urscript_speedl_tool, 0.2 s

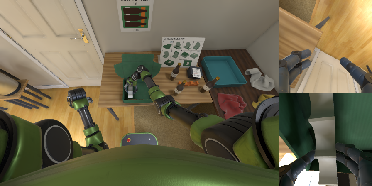R -67 831 429, -16 92 -37, 99 16 -2, 35, tips 0 -26 144, 12 27 146, -12 27 146. L -402 757 286, 2 96 29, -89 15 -42, 58, tips 0 38 146, 12 -37 147, -12 -37 147. Base. Camera 912, 2 89 45, 100 -2 0

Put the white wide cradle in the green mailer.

speedl(in_tool([0.019, 0.008, 0.067, 0.02, 0.53, -0.10]), a=5) # right
rq_move(214) # right
set_thumb([0.000, 0.000, 0.000]) # right
set_index([0.000, 0.000, 0.000]) # right
set_middle([0.000, 0.000, 0.000]) # right
speedl(in_tool([0.000, 0.000, 0.000, 0.00, 0.00, 0.00]), a=5) # left
rq_move(138) # left
set_thumb([0.000, 0.000, 0.000]) # left
set_index([0.000, 0.000, 0.000]) # left
set_middle([0.000, 0.000, 0.000]) # left
set_base([0.000, 0.000, 0.00])
